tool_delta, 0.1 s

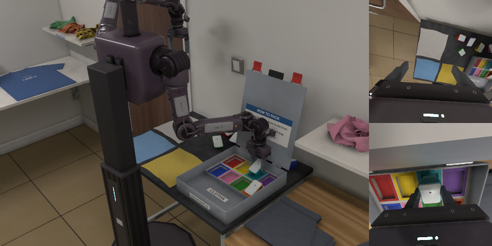R 276 1066 1514, -1 100 0, 64 0 -77, 49. L -72 659 2062, 0 100 0, 73 0 -68, 110. Base. Camera 1137, -3 48 88, 100 6 0

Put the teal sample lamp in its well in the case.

R499498519499500499497 L500499500500500500500 B500500500
